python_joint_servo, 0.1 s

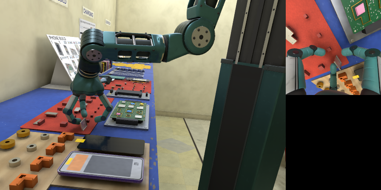R joints 10 5 83 -39 -78 -101, 409 -125 15, 0 0 -100, -11 99 0, 47, tips 0 -32 136, 28 16 137, -27 16 136. Torso joints 813. Base. Camera 474 457 262, -38 -89 -25, -93 37 9
arm.servo_j([0.168, 0.088, 1.449, -0.686, -1.365, -1.763])
arm.gripper.move(0.047)
arm.move_thumb(0.000, -0.032, 0.136)
arm.move_index(0.028, 0.016, 0.137)
arm.move_middle(-0.027, 0.016, 0.136)
torso.move(0.813)
base.move(0.000, 0.000, 0.000)

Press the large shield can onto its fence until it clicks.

arm.servo_j([0.162, 0.069, 1.471, -0.687, -1.372, -1.761])
arm.move_thumb(0.000, -0.031, 0.136)
arm.move_index(0.027, 0.016, 0.137)
